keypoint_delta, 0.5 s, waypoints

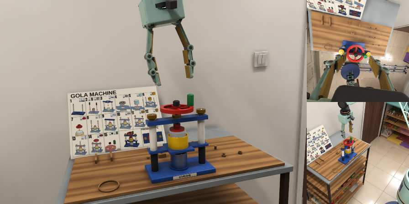R 61 50 744, 14 99 3, 96 -15 23, 98. Base. Camera 1270, -1 18 98, 100 6 0

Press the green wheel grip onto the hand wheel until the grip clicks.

R517483522465485493467520493 B500500500
